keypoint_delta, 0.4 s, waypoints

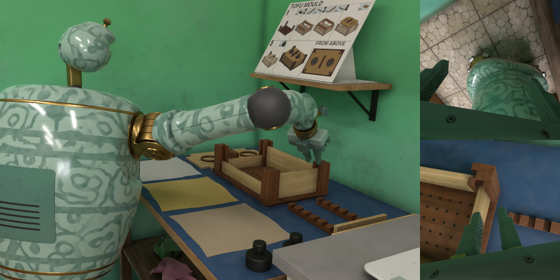R 329 343 1207, 35 81 47, 78 2 -63, 22. L -472 669 1302, 0 100 0, 97 0 -23, 110. Base. Camera 1307, 1 23 97, 100 -2 0

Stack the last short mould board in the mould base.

R556509387513520460494519443 L500500500
